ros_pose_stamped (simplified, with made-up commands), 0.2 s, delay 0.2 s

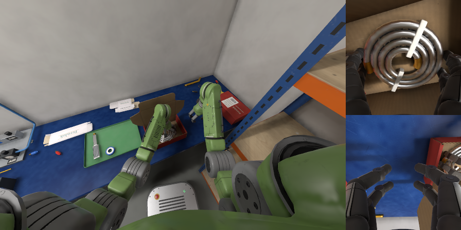R 499 -238 147, 14 3 -99, -24 97 0, 40, tips 18 -28 147, 18 28 147, -18 27 147, -18 -28 147. L 490 -20 14, 0 0 -100, 2 100 0, 126, tips 18 75 145, 18 -75 145, -18 -77 144, -18 74 146. Base. Head -10 54. Camera 104 -13 757, 58 -10 -81, -17 -99 0
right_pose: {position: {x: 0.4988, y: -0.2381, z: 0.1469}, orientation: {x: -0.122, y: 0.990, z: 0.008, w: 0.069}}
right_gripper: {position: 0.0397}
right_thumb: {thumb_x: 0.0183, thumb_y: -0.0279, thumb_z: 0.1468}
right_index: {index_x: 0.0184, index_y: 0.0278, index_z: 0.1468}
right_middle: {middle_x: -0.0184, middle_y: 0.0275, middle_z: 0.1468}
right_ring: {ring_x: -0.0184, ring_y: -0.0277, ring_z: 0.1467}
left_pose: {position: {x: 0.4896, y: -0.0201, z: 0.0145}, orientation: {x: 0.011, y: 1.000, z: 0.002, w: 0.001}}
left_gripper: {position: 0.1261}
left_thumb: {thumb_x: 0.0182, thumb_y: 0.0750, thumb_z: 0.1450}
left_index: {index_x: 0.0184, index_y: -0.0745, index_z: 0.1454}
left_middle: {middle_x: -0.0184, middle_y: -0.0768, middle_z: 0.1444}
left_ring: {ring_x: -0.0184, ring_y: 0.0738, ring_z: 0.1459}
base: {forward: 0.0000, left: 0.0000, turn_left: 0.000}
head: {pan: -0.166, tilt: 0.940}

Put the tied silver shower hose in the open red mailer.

right_pose: {position: {x: 0.4997, y: -0.2381, z: 0.1465}, orientation: {x: -0.122, y: 0.990, z: 0.008, w: 0.068}}
right_gripper: {position: 0.0401}
right_index: {index_x: 0.0184, index_y: 0.0280, index_z: 0.1470}
right_middle: {middle_x: -0.0184, middle_y: 0.0278, middle_z: 0.1469}
right_ring: {ring_x: -0.0184, ring_y: -0.0281, ring_z: 0.1468}
left_pose: {position: {x: 0.4893, y: -0.0194, z: 0.0128}, orientation: {x: 0.011, y: 1.000, z: 0.004, w: -0.001}}
left_thumb: {thumb_x: 0.0183, thumb_y: 0.0774, thumb_z: 0.1449}
left_index: {index_x: 0.0184, index_y: -0.0769, index_z: 0.1451}
left_middle: {middle_x: -0.0184, middle_y: -0.0794, middle_z: 0.1432}
left_ring: {ring_x: -0.0184, ring_y: 0.0758, ring_z: 0.1459}
base: {forward: 0.0000, left: -0.0001, turn_left: 0.000}
